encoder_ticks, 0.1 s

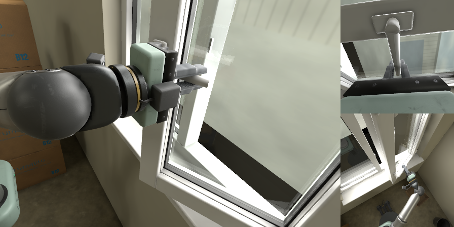R joints 64 27 4 46 79 64 -161, 514 -477 1466, 100 2 -1, 1 -1 100, 17. Torso joints 459. Camera 271 -696 1591, 56 63 -54, 79 -59 13
2781,2359,2093,2574,2948,2775,221,17,459

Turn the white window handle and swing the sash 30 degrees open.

2812,2405,2098,2491,2954,2844,241,0,459
